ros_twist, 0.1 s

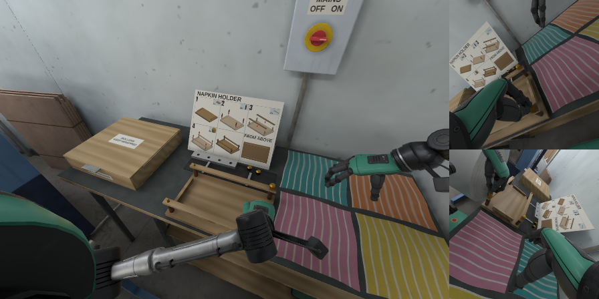R 532 -180 170, 1 0 -100, 9 100 0, 96, tips 15 -12 123, 21 106 124, 4 106 125, -13 107 122, -28 104 102. L 348 32 115, 2 -1 -100, -100 -9 -2, 0, tips 15 -42 125, 24 -49 125, 7 -50 124, -10 -41 61, -22 -40 55. Base. Head 22 38. Camera 97 32 603, 70 30 -65, 37 -93 -2

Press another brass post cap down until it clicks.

right_twist: {linear: {x: 0.000, y: 0.000, z: 0.000}, angular: {x: 0.00, y: 0.00, z: 0.00}}
right_gripper: {position: 0.096}
right_thumb: {thumb_x: 0.000, thumb_y: 0.000, thumb_z: 0.000}
right_index: {index_x: 0.000, index_y: 0.000, index_z: 0.000}
right_middle: {middle_x: 0.000, middle_y: 0.000, middle_z: 0.000}
right_ring: {ring_x: 0.000, ring_y: 0.000, ring_z: 0.000}
right_little: {little_x: 0.000, little_y: 0.000, little_z: 0.000}
left_twist: {linear: {x: -0.002, y: 0.008, z: -0.019}, angular: {x: 0.00, y: 0.00, z: 0.00}}
left_gripper: {position: 0.000}
left_thumb: {thumb_x: 0.000, thumb_y: 0.000, thumb_z: 0.000}
left_index: {index_x: 0.000, index_y: 0.000, index_z: 0.000}
left_middle: {middle_x: 0.000, middle_y: 0.000, middle_z: 0.000}
left_ring: {ring_x: 0.000, ring_y: 0.000, ring_z: 0.000}
left_little: {little_x: 0.000, little_y: 0.000, little_z: 0.000}
cmd_vel: {linear: {x: 0.000, y: 0.000}, angular: {z: 0.00}}
head: {pan: 0.00, tilt: 0.00}
